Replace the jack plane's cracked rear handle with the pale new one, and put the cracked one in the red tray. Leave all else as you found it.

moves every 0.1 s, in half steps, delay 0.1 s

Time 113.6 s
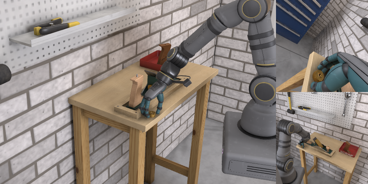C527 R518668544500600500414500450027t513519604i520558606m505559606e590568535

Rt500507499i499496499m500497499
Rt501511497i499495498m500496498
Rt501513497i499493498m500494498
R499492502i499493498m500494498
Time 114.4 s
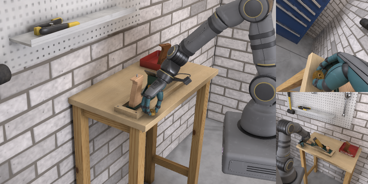C527 R518664544500600500414500449018t513524604i520554605m505555605e593567534

R500396500500472500500
R499382502500466500500
R499372502500464500500
R494380508500458500500
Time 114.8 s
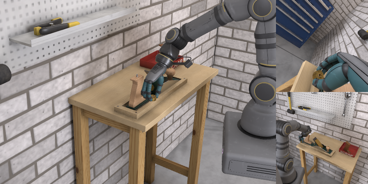C527 R518647544500600500423500436018t513524604i520554605m505555605e599566531

R484396518500452500500
R471426533498440499500
R456458547498428499500
R444484556498420499500
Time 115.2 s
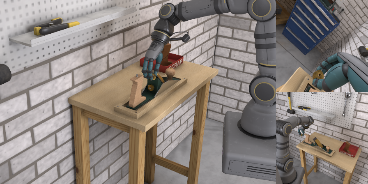C527 R515630547500600500446500416018t513524604i520554605m505555605e591568536

R443500557500420500500
R451504551500432500500
R463502540500450500500
R477500525499468502500
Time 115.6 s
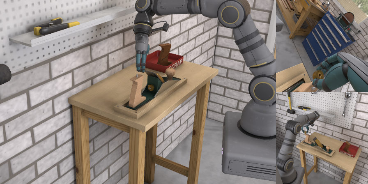C527 R506629556501600500487500401018t513524604i520554605m505555605e573580546

R488500513
hold
hold
hold
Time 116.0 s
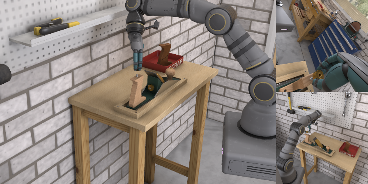C527 R504629559500600499497499400018t513524604i520554605m505555605e570583548

R500506500
R500514500
R500520500
R500520500
R500514500
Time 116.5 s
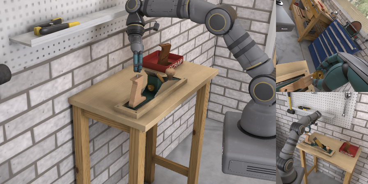C527 R504632559500600499497499400018t513524604i520554605m505555605e570583548

R502510501
hold
R499502502
hold
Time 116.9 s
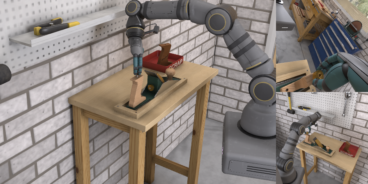C527 R504634559500600499497499400018t513524604i520554605m505555605e570583548

R498500499
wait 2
R501500498
hold
R503500500
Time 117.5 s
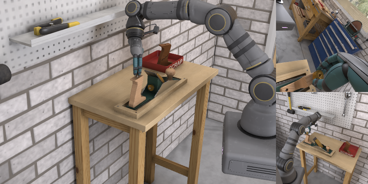C527 R504634558500600499497499400018t513524604i520554605m505555605e570583548

hold
R502500504
hold
R499500502
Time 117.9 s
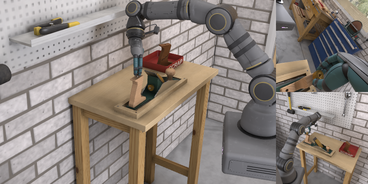C527 R504634558500600499497499400018t513524604i520554605m505555605e570583548

R497502500
R498506499
R500508500
hold
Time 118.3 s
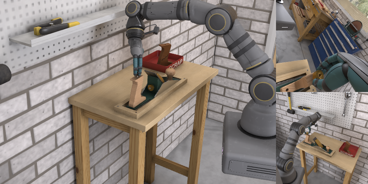C527 R504635558500600499497499400018t513524604i520554605m505555605e570583548

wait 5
R502498501
hold
hold
R502498501500510500500
R500498503500522500500
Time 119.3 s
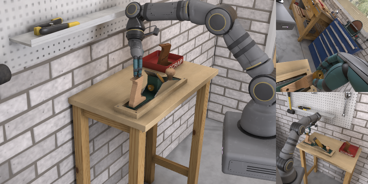C527 R504635558500600499497499400018t513524604i520554605m505555605e570583548

R502500504500544500500
R502500504500566500500
R503500502501594498500
R502500501501616498500
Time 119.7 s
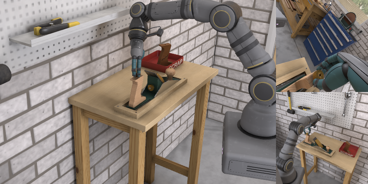C527 R504635558500600499470499404017t512525604i520555605m505555605e577577545

R502500501500628500500
R500500503500630500500
R500500503500626500500
R500500503500622500500
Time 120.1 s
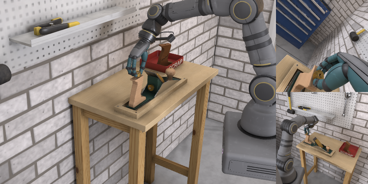C527 R504635558501600500415500448017t512525604i520555605m506555605e591568535

R500500503502616501500
R500500503502610501500t503511497
R500500503502602501500
R500500503499598502500
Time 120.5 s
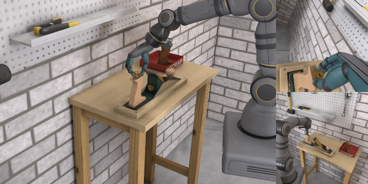C527 R504635558501600500401501512017t514525604i520555605m506555605e599566529

R502500501500598500500
R502500501502602501500
R499500502503608500500
R499500502503614500500
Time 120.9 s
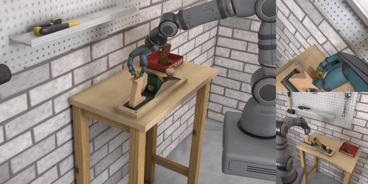C527 R504636558501600498423502564017t514525604i520556605m506555605e598566528

R499500502503622500500
R500500503503628500500
R499500502503632500500t500512496
R499500502503636500500
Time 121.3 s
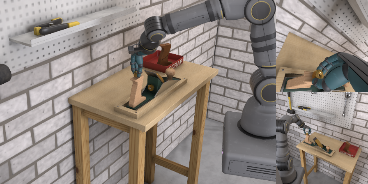C527 R504635558500600499483501599017t515524604i520555605m506554605e584570527

R500502503501638498500
R502502501500638500500
R502500501500622500500
R502500501501600498500
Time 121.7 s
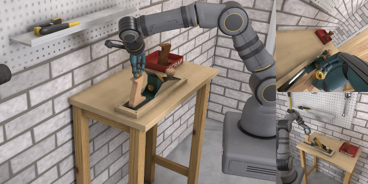C527 R504636558499600499559501581017t513524604i520554605m505554605e566581528

R500500503500566497500
hold
hold
hold
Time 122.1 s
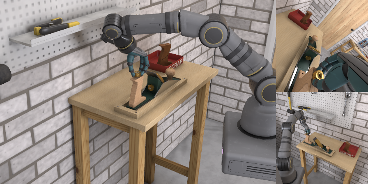C527 R503636558500600500584500554017t513524604i520554605m505554605e560587529

hold
R502500501500494500500t501509498i499497499m500497499
R502500501500484500500t500502500i500499500m500499500e515484503
R502498501500460500500t500499500i500501500m500501500
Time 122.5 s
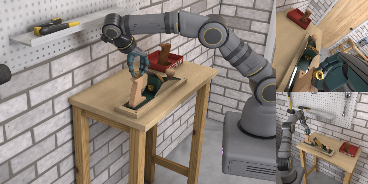C527 R504636558500600500583500556018t513523604i520554605m505554605e560586529

R502498501499434502500t500499500i500502500m500502500
R503498500499400502500t500499500i500502500m500503500
R503498500499372502500t500498500i500503500m500503500
R503496500502354501500t499497500i500504500m500504500
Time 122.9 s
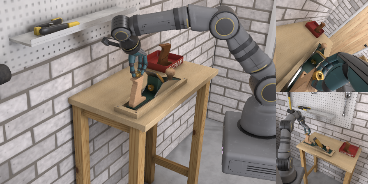C527 R504636558500600499546501589023t513521605i520557605m505557605e571576528

R502496501502348501500
R502498501502346501500
R502500501500350500500i500501500m500501500
R500498500500364500500i500501500m500501500
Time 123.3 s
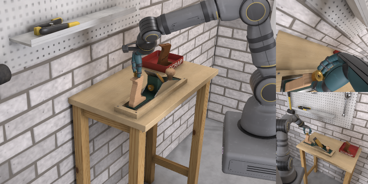C527 R504635558501600499460501592029t513518605i520560605m506560605e592567528

R499498502499380502500
R498498503499392502500
R498498506500398503500
R498498506500402503500
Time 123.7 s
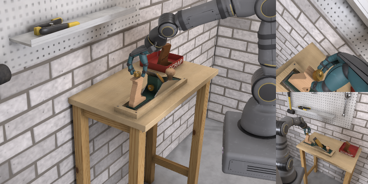C527 R504635558501600499412502547030t513518605i520560605m506561605e600565528

R499498504502402501500
R498500503500394500500
R497500500499382502500
R497500500498368503500
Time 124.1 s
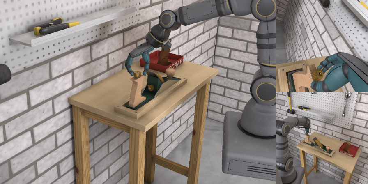C527 R504635559502600500401502488030t513518605i520561605m506561605e596566531

R497498500498356503500
R499500502498348503500
R499500502499346502500
R499502502499360502500
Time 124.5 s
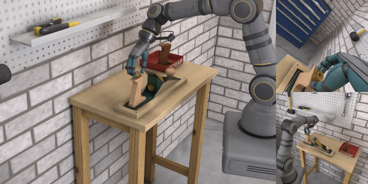C527 R504635559500600500443500418030t513518605i520561605m506561605e581573542

R500500500499384502500
R502500501497420500500
R502500501498456499500
hold
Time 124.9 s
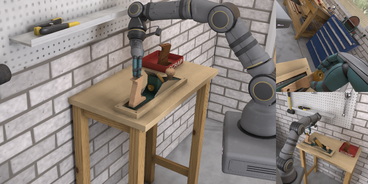C527 R504635559500600499495499400030t513518605i520561605m506561605e571582549

hold
hold
R498498499t500503500i500498500m500498500
R498498499500502500500t500506500i500493500m500492500
R498498499500504500500i500490500m500490500
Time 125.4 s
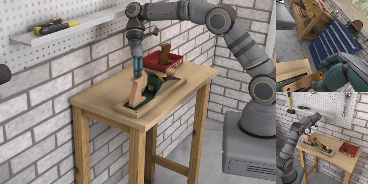C527 R504635559500600499497499400027t513519605i520560605m506560605e570583549

R498500499500508500500t500505500i500496500m500495500
R498500499500518500500t500500499i499500500m500499500
R498500499500530500500t501506498i499499499m500498498
R500500500500552500500t501511497i499495499m499495498
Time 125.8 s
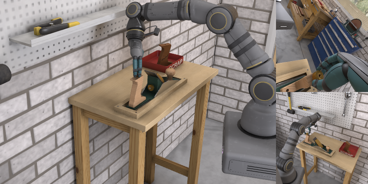C527 R503635558500600499491499400020t513522604i520555605m506555606e572581548

R500500500500576500500t501514496i499493498m499494497
R500498500500604500500
R500498500500626500500m500494498
R501498498500636500500
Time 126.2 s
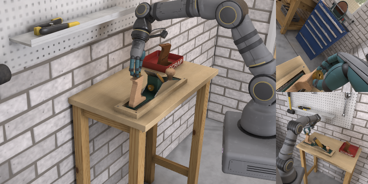C527 R503635558500600500447500415018t512523604i520554605m505554605e582573542

R500498500500636500500
R500498500500630500500
R500498500502624501500
R500498500502614501500
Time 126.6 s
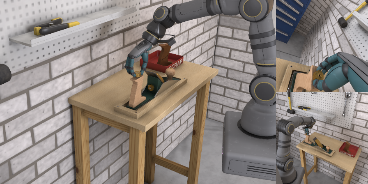C527 R504636558501600499403501477018t512524604i520554605m505554605e596566532

R498498499502606501500
R498498499500598500500
R498498499500596500500
R498498499503600500500
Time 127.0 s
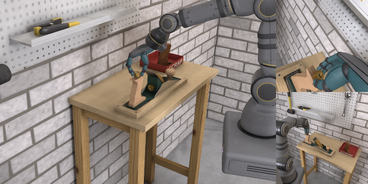C527 R504636558501600499408501538018t511524604i520555605m505555605e600565528

R498498499503610500500
R498498499503620500500t503511497i499493498
R498498499503630500500
R498498499504638498500
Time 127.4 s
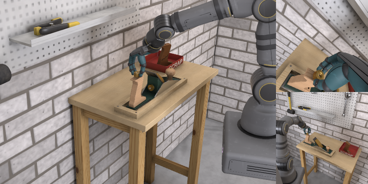C527 R504636558500600498449502586018t512525604i520555605m505555605e593567528

R498498499504644498500
R498498499502646497500
R497500500501650498500
R498500499501642498500
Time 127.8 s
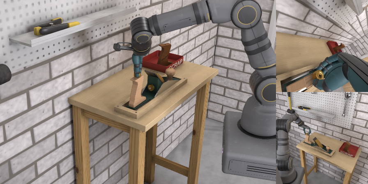C527 R503635558499600499528501596018t512525604i520555605m505555605e573575527

R498500499500620497500
R498498499500586497500
R498498499500550497500
hold
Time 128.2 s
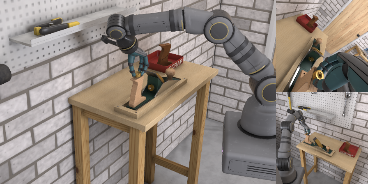C527 R503636558499600500581501558018t513525604i520555605m505555605e561586529

hold
hold
R498498499498494499500t502509498
R498498499498482499500t501504499i500497499m500497499
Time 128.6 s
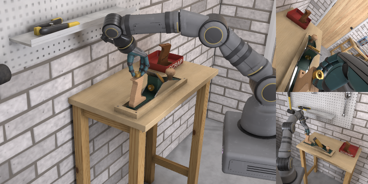C527 R503636558499600500585500553018t513525604i520555605m505555605e560587530

R498498499500460500500t500499500i500501500m500501500
R498500499500432500500i500501500
R500498500500398500500t499498500i500501500m500502500
R501498498501372498500t499497500i500502500m500502500
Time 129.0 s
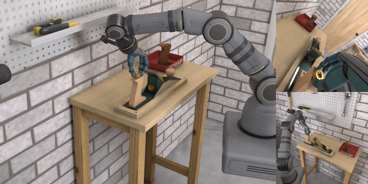C527 R503636558499600500568501573021t513524604i520557605m505557606e567580527

R503498500501354498500t500496500i500504500m500503500
R503498500500348500500
R502500501500346500500t500498500i500501500
R500500503500350500500t500498500m500501500
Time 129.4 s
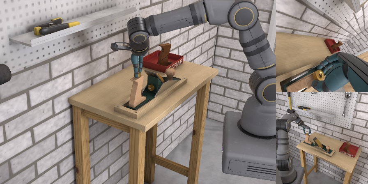C527 R503635558500600499492501600028t513520604i520561605m505560606e587568527

R500498503502364501500
R500498503500380503500i499500500
R498498503499392502500t500499501
R498498503499398502500
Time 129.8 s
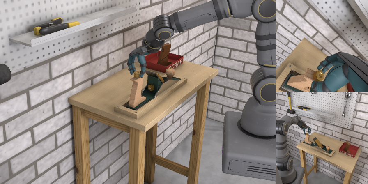C527 R504635557501600499424501565029t513519604i520560605m505561606e599565528

R496498505502402501500
R499498504500402503500
R498500503500396503500
R499500502499384502500
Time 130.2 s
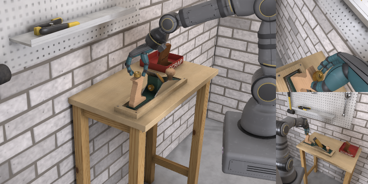C527 R504635558501600500401501513030t513518605i520561605m505561606e598566530

R497500500499372502500
R497500500499360502500
R497500500498352503500
R499500502498346503500
